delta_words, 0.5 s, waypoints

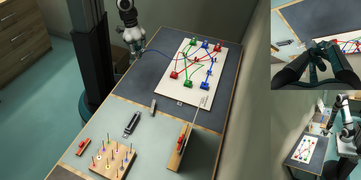R 14 625 813, 23 96 -16, 97 -24 -4, 19, tips 0 29 98, 13 -1 144, 6 -10 116, -5 -11 115, -13 -1 144. Base. Camera 1582, -1 73 68, 100 1 0

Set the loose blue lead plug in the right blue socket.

R right 39 up 53 near 19 tipnear 1 cw 11 tipright 22 open 5t500500502i480503487m486498485r514497485l520503487 B500500500
